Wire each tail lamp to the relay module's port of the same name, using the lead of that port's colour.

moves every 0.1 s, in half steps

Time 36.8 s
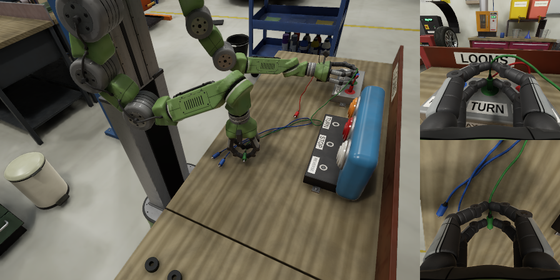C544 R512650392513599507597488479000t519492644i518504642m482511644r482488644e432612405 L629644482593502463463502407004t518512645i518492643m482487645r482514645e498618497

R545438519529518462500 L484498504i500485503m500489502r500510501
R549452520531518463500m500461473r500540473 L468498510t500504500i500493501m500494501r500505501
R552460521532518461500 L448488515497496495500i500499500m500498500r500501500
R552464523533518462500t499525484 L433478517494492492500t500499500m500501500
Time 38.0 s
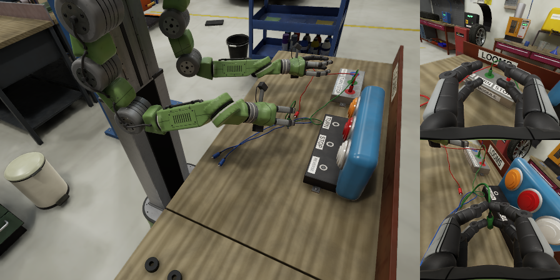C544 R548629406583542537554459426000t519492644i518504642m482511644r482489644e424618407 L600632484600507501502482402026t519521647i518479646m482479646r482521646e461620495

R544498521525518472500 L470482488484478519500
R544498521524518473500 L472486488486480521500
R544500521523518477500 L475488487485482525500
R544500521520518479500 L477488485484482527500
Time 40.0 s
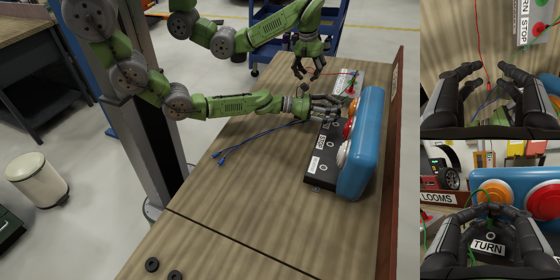C544 R591638418597505476476500403000t519492644i518503641m482511644r482489644e457614416 L578631466513599505582492443026t519521647i518479646m482479646r482521646e501598484

L494526490489492524500
L497524495493496517500
L496514499
hold
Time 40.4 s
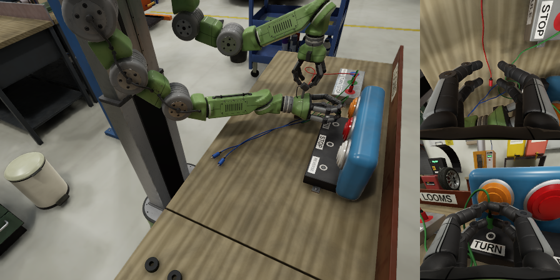C544 R591638419597505476476500403000t519492644i518503641m482511644r482489644e457614416 L577637465500600500584500447026t519521647i518479646m482479646r482521646e506596484

hold
hold
hold
hold
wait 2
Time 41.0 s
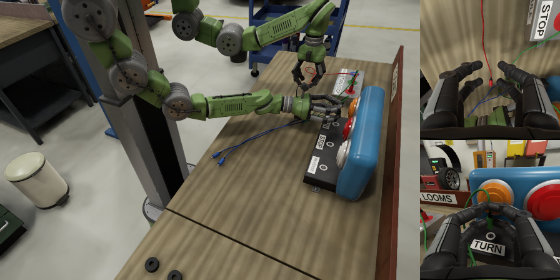C544 R591637418597505476476500403000t519492644i518503641m482511644r482489644e457614416 L577636465500600500584500446026t519521647i518479646m482479646r482521646e506597484

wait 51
Rt500525484
hold
hold
R499504498502500501500
R501512498501500502500
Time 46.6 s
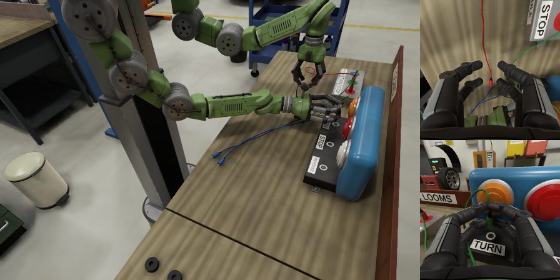C544 R591638418597505476476500403000t519492644i518503641m482511644r482489644e457614416 L577636465500600500584500446026t519521647i518479646m482479646r482521646e506597484

R501516498501500502500
R499516498
R496516499
R498510499
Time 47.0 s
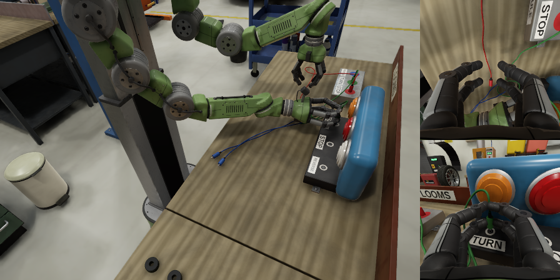C544 R591642418597507476476500403000t519492644i518503641m482511644r482489644e459614416 L577636465500600500584500446026t519521647i518479646m482479646r482521646e506597484

R498506499
R496508499
R496510499
R496512499
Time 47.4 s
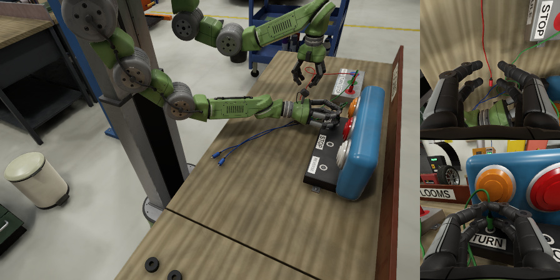C544 R591644418597506476476500403000t519492644i518503641m482511644r482489644e460614416 L577636465500600500584500446026t519521647i518479646m482479646r482521646e506597484

R496516499
R496520499
R496524499501500502500
R496524499
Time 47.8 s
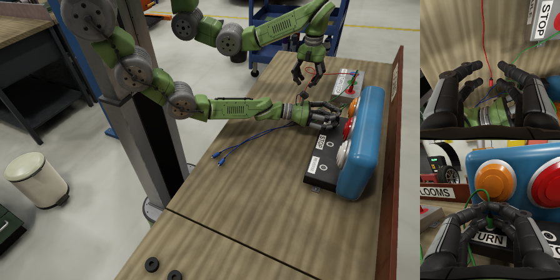C544 R591645418597506476476501403000t519492644i518503641m482511644r482489644e461614416 L577636465500600500584500446026t519521647i518479646m482479646r482521646e506597484

R496530499501500504500
R496536499
R496538499m500460473
hold
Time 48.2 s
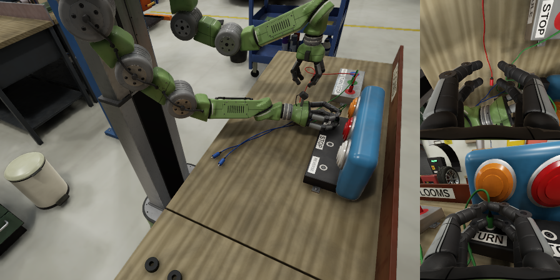C544 R591646418597505476476501403000t519492644i518503641m482511644r482489644e462613417 L576636465501600500584500446026t519521647i518479646m482479646r482521646e506597484

hold
R496528499t500524485i500471480m500462475r500538475
R496518499499500504500t500522487i500474483m500464478r500535478
R497508497498500499500t500520489i500476485m500467481r500532481
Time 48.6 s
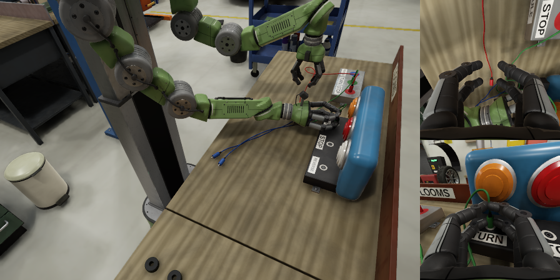C544 R591646418597505476476501403000t519492644i518503642m482511644r482489644e462613416 L576636465500600500584500446026t519521647i518479646m482479646r482521646e506597484

R499500498499498496500t500519490i500478487m500468483r500531483
R499496498499500496500t500518490i500479487m500470483r500530483
R498494499t500517491i500480488m500470484r500529484
R500492500t500516492i500481490m500472486r500528486
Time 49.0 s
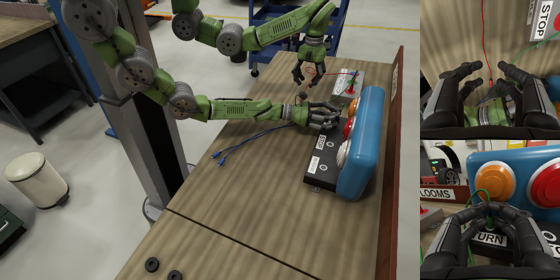C544 R591645418597503476476500403000t519492644i518504642m482511645r482489645e461614416 L577636465500600500584500446026t519521647i518479646m482479646r482521646e506597484

Rt500515493i500482491m500474487r500526487
Rt500514493i500483491r500525487
Rt500513493i500484491m500476488r500524488
R501494498t500512494i500486493m500477490r500522490
R501496498t500507496i500493496m500484493r500515493
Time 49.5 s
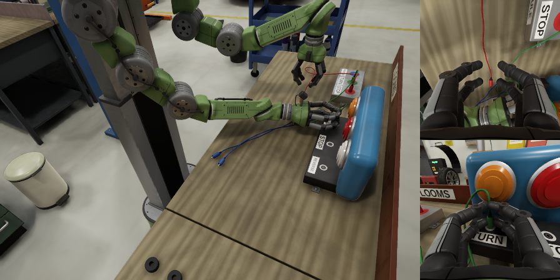C544 R591645418597503476476500403000t519492645i518504643m482512645r482488645e461614416 L577636465500600500584500446026t519521647i518479646m482479646r482521646e506597484

R501498498t500496500i500506501m500498499r500502499
Rt500488501i500516503m500508501r500492501
R498498499t500487502i500518504m500510501r500491501
R485496502i500514503m500510501r500490501
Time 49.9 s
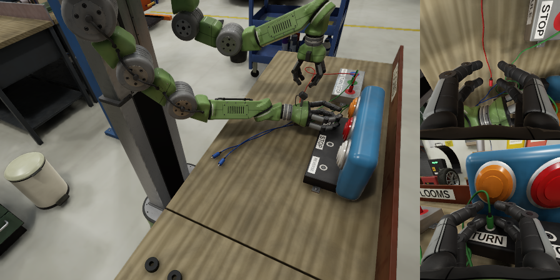C544 R591645418597503476476500403022t519481646i518518646m482519646r482482646e461614416 L577636465500600500584500446026t519521647i518479646m482479646r482521646e506597484

R468492504501498498500t500497501i500506502m500505501r500495501
R446488500500498494500i500501500m500501500
R431480487499498489500r500501500 L493498496
R421476457500494485500r500501500 L487500480
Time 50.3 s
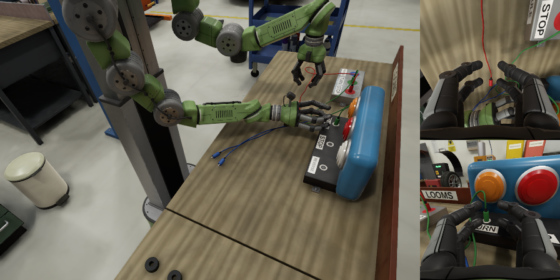C544 R580642417597499478478501403026t519479647i518521646m482522646r482478647e450618414 L577637464500600500584500446026t519521647i518479646m482479646r482521646e505597484

R415472426500492485500 L480504461499500498500
R414474406501494488500 L472518444
R418474400 L468534437
R423476398 L473544449
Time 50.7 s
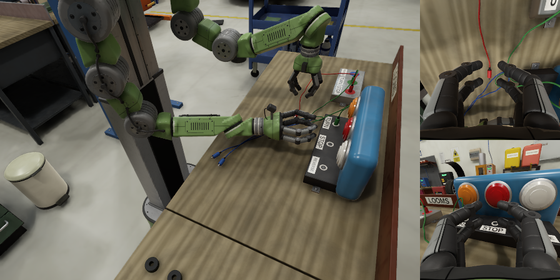C544 R562637398598493482482503402026t519479647i518521646m482522646r482479647e428623407 L571642453501600500584499446026t519521647i518479646m482479646r482521646e502600481

R426478399500504500500 L480544467
R429478397503510505500 L488536484499500502500
R431478398504514509500 L495524495
R431478398503518511500 L498512499500502500500
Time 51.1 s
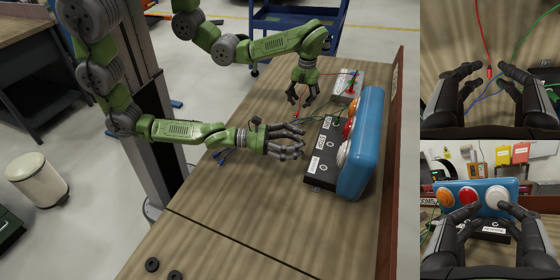C544 R547633376597499475475504403026t519479647i518521646m482522646r482479647e413623409 L569649449500600500584500446026t519521647i518479646m482479646r482521646e501604480

R432480394503520511500
R433480390505524514500 L498498501500500500500
R433482390506526516500
R436484395506528516500
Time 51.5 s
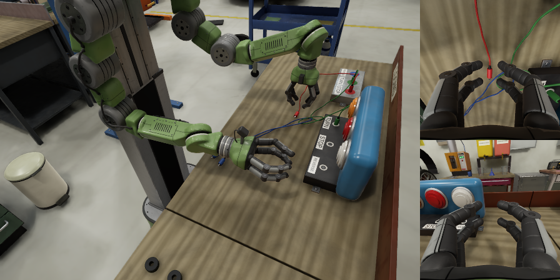C544 R533629354591510459459503409026t519479647i518521646m482522646r482479647e408620415 L569649449500600500584500446026t519521647i518479646m482479646r482521646e501605480

R440484400506530516500e509494513
R453486416504528516500e513498506
R464488436503524513500e515500498
R478490459502518509500
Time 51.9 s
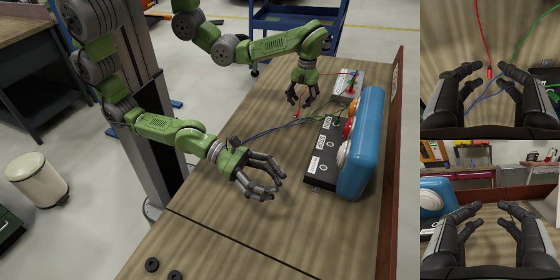C544 R523627337581521444443501418026t519479647i518521646m482522646r482479647e409619416 L569649449500600500584500446026t519521647i518479646m482479646r482521646e501605480

R488494476503512505500
hold
hold
hold
